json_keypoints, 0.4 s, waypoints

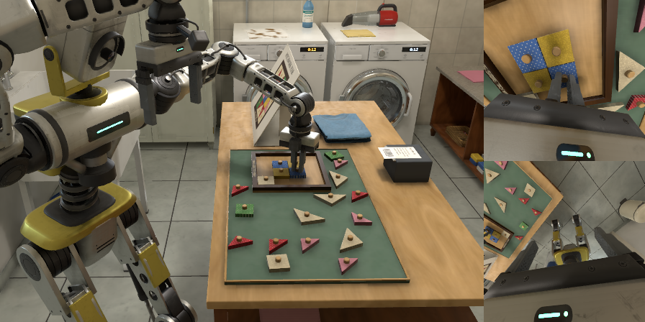R 340 -33 438, 0 0 -100, 0 -100 0, 110. L 311 528 43, 0 0 -100, 99 13 0, 12. Base. Camera 876 -600 743, -50 72 -48, 83 56 -1
{"right": {"points": [339.9, -33.2, 558.2, 340.0, 32.1, 438.3, 339.9, -97.9, 438.0]}, "left": {"points": [311.0, 527.8, 163.2, 327.0, 529.9, 43.1, 294.8, 525.8, 43.2]}, "base": [0.0, 0.0, 0.000]}

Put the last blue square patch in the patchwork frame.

{"right": {"points": [339.8, -32.8, 558.0, 339.9, 32.4, 438.2, 339.7, -97.6, 437.9]}, "left": {"points": [310.7, 527.4, 162.2, 333.1, 530.4, 42.1, 288.0, 524.6, 42.2]}, "base": [-0.7, 0.0, 0.000]}
